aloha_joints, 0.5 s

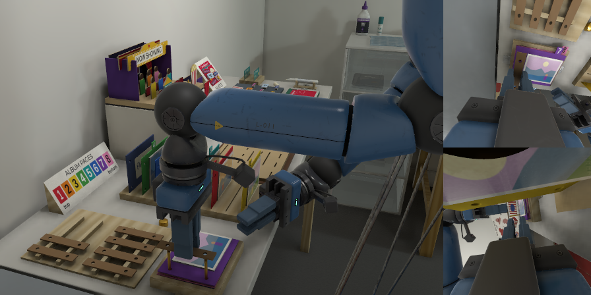R joints -45 -3 49 134 -45 -63, 295 158 55, 25 96 -13, 5 -15 -99, 13. L joints 20 -17 108 0 -92 -5, 316 302 86, 0 0 -100, 26 -97 0, 17. Torso joints 830. Base. Camera -43 731 509, 51 -75 -42, -82 -57 0
[0.350, -0.289, 1.892, 0.001, -1.602, -0.085, 0.18, -0.783, -0.044, 0.853, 2.345, -0.787, -1.107, 0.14, 0.830, 0.000, 0.000, 0.000]

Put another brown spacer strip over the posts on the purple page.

[0.351, -0.287, 1.842, 0.001, -1.554, -0.086, 0.00, -0.784, -0.044, 0.854, 2.345, -0.786, -1.107, 0.14, 0.830, 0.000, 0.000, 0.000]
